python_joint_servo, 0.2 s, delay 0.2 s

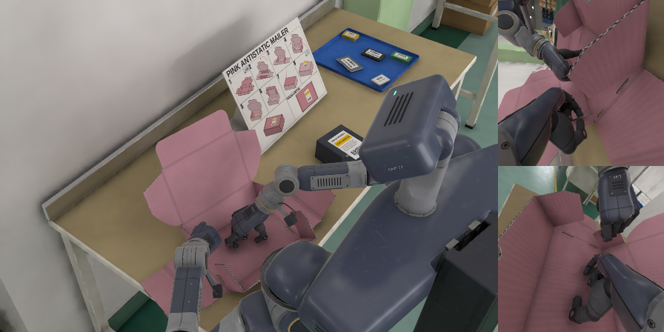R joints 34 51 -92 81 68 -49 -27, 468 -7 -1, 1 0 -100, 34 94 0, 29, tips 16 17 107, 16 77 107, 6 44 74, -10 40 66, -22 39 59. L joints 65 52 -104 99 54 -32 -60, 515 127 52, 65 7 -76, -10 99 0, 0, tips 15 -38 106, 19 -52 108, 7 -46 61, -10 -42 57, -22 -41 51. Torso joints 595. Base. Camera -273 619 1241, 55 -47 -69, -64 -76 1
right.servo_j([0.597, 0.897, -1.601, 1.416, 1.183, -0.850, -0.473])
right.gripper.move(0.029)
right.move_thumb(0.016, 0.017, 0.107)
right.move_index(0.016, 0.077, 0.107)
right.move_middle(0.006, 0.044, 0.074)
right.move_ring(-0.010, 0.040, 0.066)
right.move_little(-0.022, 0.039, 0.059)
left.servo_j([1.127, 0.913, -1.814, 1.720, 0.948, -0.558, -1.040])
left.gripper.move(0.000)
left.move_thumb(0.015, -0.038, 0.106)
left.move_index(0.019, -0.052, 0.108)
left.move_middle(0.007, -0.046, 0.061)
left.move_ring(-0.010, -0.042, 0.057)
left.move_little(-0.022, -0.041, 0.051)
torso.move(0.595)
base.move(0.000, 0.000, 0.000)

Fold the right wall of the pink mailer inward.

right.servo_j([0.594, 0.873, -1.613, 1.379, 1.192, -0.830, -0.508])
right.gripper.move(0.031)
right.move_thumb(0.017, 0.015, 0.107)
right.move_index(0.015, 0.080, 0.109)
right.move_middle(0.006, 0.044, 0.073)
right.move_little(-0.021, 0.039, 0.060)
left.servo_j([1.147, 0.891, -1.831, 1.724, 0.906, -0.552, -1.029])
left.move_thumb(0.021, -0.060, 0.090)
left.move_index(0.024, -0.030, 0.089)
left.move_middle(0.007, -0.044, 0.064)
left.move_ring(-0.010, -0.043, 0.056)
torso.move(0.593)
base.move(0.000, 0.000, -0.001)
